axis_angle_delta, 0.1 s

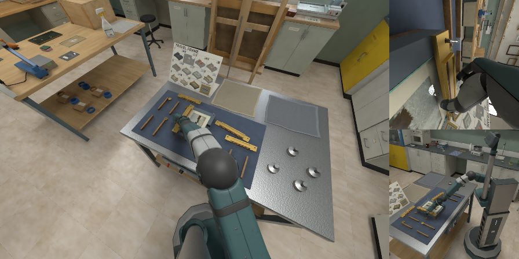R 2 771 75, 47 57 -68, -77 64 0, 29, tips 15 16 125, 15 77 125, 6 43 74. Base. Head 77 58. Camera -44 241 768, 12 52 -85, 97 -23 0

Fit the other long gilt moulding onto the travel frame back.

position: 0.0 0.0 0.5; rotation: 0.14 0.73 0.66 0.1; gripper: 2.9; thumb: 0.0 -0.1 0.0; index: 0.0 0.1 0.0; middle: 0.0 0.0 0.1
base: 0.0 0.0 0.0
head: -0.1 0.0
